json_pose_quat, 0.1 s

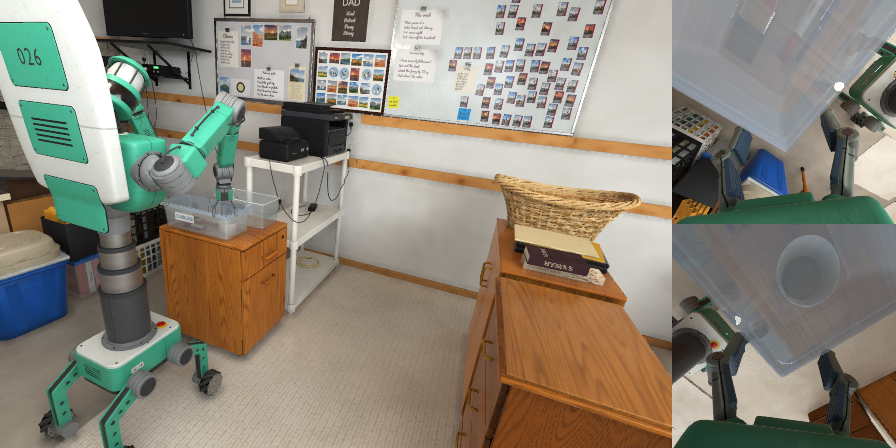R 472 -89 806, 8 5 -100, 69 -72 2, 85. L 464 276 802, 7 -6 -100, -67 -75 0, 81. Base. Camera -778 -1156 1380, 87 35 -34, 40 -91 9
{"right": {"position": [0.472, -0.089, 0.806], "rotation": [0.009, -0.927, -0.371, -0.044], "gripper": 0.085}, "left": {"position": [0.464, 0.276, 0.802], "rotation": [0.016, 0.933, -0.357, 0.044], "gripper": 0.081}, "base": [0.000, 0.000, 0.000]}

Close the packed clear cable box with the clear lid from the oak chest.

{"right": {"position": [0.470, -0.091, 0.808], "rotation": [0.017, -0.920, -0.390, -0.045], "gripper": 0.116}, "left": {"position": [0.463, 0.279, 0.805], "rotation": [0.021, 0.926, -0.375, 0.046], "gripper": 0.116}}
